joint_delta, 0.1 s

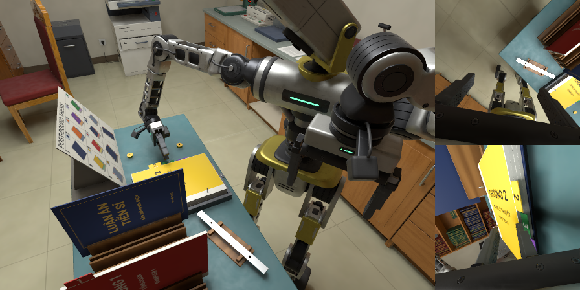R joints 30 96 -108 81 20 74 -71, 185 -449 83, 45 79 -41, -23 -35 -91, 30. L joints 129 35 -98 100 -56 99 -115, 383 128 433, 0 0 -100, 0 -100 0, 110. Torso joints 475. Base. Camera 707 123 755, -65 -41 -64, -54 84 1

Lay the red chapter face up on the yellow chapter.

R509543558508421503591500 B500500500
